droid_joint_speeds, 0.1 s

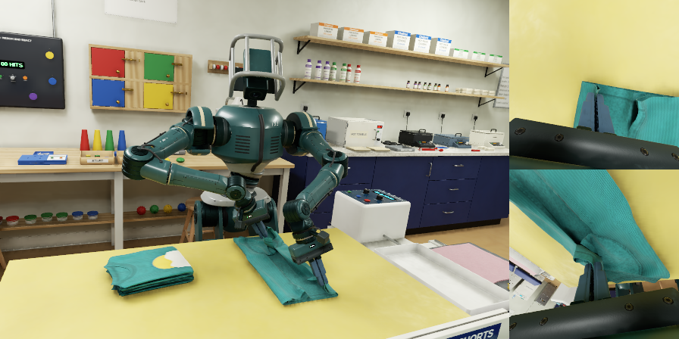R joints 73 47 -96 120 -90 49 -87, 338 -44 874, -11 56 -82, -47 -76 -46, 3. L joints 80 -3 -104 52 -118 80 -124, 598 30 842, 34 32 -88, -5 -93 -36, 2. Torso joints 396. Base. Camera 1376 -528 1368, -90 37 -23, 37 93 8

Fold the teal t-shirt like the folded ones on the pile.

[-0.23, 0.17, -0.18, -0.18, 0.18, -0.44, -0.62, 1.00, -0.09, -0.25, -0.09, -0.35, -0.04, 0.04, -0.09, 1.00, 0.003, 0.000, 0.000, 0.00]
